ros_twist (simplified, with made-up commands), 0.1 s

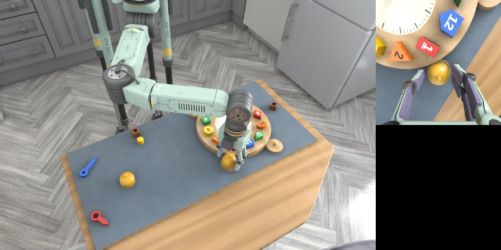R 792 52 49, 0 0 -100, 90 43 0, 62. Base. Camera 1205 -324 838, -58 31 -75, 47 88 0

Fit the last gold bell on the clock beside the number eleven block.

twist: {linear: {x: -0.021, y: -0.075, z: 0.147}, angular: {x: 0.00, y: 0.00, z: -0.22}}
gripper: {position: 0.062}
cmd_vel: {linear: {x: 0.000, y: 0.000}, angular: {z: 0.00}}
